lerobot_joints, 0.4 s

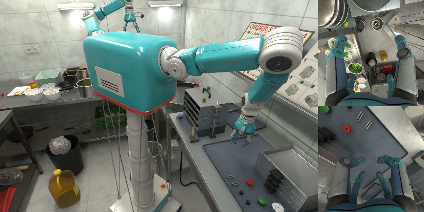R joints 9 111 -63 125 76 -34 -19, 186 -523 162, 0 1 -100, 65 76 1, 41, tips 0 -27 123, 27 0 123, 0 27 123, -27 0 123. L joints 84 88 -53 99 -70 112 -54, 396 416 536, 0 0 -100, 0 -100 0, 126, tips 0 73 123, 73 0 123, 0 -73 123, -73 0 123. Torso joints 659. Base. Camera -541 -649 746, 65 56 -52, 65 -76 -2
{"right_j1.pos": 8.9, "right_j2.pos": 111.2, "right_j3.pos": -63.4, "right_j4.pos": 125.2, "right_j5.pos": 76.4, "right_j6.pos": -33.6, "right_j7.pos": -19.1, "right_grip.pos": 32, "right_thumb_x.pos": 0.0, "right_thumb_y.pos": -27.1, "right_thumb_z.pos": 123.2, "right_index_x.pos": 26.9, "right_index_y.pos": 0.0, "right_index_z.pos": 122.8, "right_middle_x.pos": 0.0, "right_middle_y.pos": 27.0, "right_middle_z.pos": 122.6, "right_ring_x.pos": -27.0, "right_ring_y.pos": 0.0, "right_ring_z.pos": 122.8, "left_j1.pos": 84.1, "left_j2.pos": 87.8, "left_j3.pos": -52.9, "left_j4.pos": 99.3, "left_j5.pos": -70.5, "left_j6.pos": 111.9, "left_j7.pos": -53.7, "left_grip.pos": 100, "left_thumb_x.pos": 0.0, "left_thumb_y.pos": 72.7, "left_thumb_z.pos": 123.1, "left_index_x.pos": 72.8, "left_index_y.pos": 0.0, "left_index_z.pos": 123.1, "left_middle_x.pos": 0.0, "left_middle_y.pos": -72.8, "left_middle_z.pos": 123.1, "left_ring_x.pos": -72.8, "left_ring_y.pos": 0.0, "left_ring_z.pos": 123.1, "t1.pos": 658.8, "forward.pos": 0.0, "left.pos": 0.0, "turn_left.pos": 0.0}

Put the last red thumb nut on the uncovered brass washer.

{"right_j1.pos": 1.2, "right_j2.pos": 104.5, "right_j3.pos": -71.5, "right_j4.pos": 107.4, "right_j5.pos": 85.2, "right_j6.pos": -19.0, "right_j7.pos": -46.6, "right_grip.pos": 32, "right_thumb_x.pos": 0.0, "right_thumb_y.pos": -27.1, "right_thumb_z.pos": 123.2, "right_index_x.pos": 26.2, "right_index_y.pos": 0.0, "right_index_z.pos": 122.7, "right_middle_x.pos": 0.0, "right_middle_y.pos": 27.1, "right_middle_z.pos": 122.6, "right_ring_x.pos": -27.2, "right_ring_y.pos": 0.0, "right_ring_z.pos": 122.7, "left_j1.pos": 84.1, "left_j2.pos": 87.8, "left_j3.pos": -52.9, "left_j4.pos": 99.3, "left_j5.pos": -70.5, "left_j6.pos": 111.9, "left_j7.pos": -53.7, "left_grip.pos": 100, "left_thumb_x.pos": 0.0, "left_thumb_y.pos": 72.7, "left_thumb_z.pos": 123.1, "left_index_x.pos": 72.8, "left_index_y.pos": 0.0, "left_index_z.pos": 123.1, "left_middle_x.pos": 0.0, "left_middle_y.pos": -72.8, "left_middle_z.pos": 123.1, "left_ring_x.pos": -72.8, "left_ring_y.pos": 0.0, "left_ring_z.pos": 123.1, "t1.pos": 658.8, "forward.pos": 0.0, "left.pos": -0.1, "turn_left.pos": 0.0}
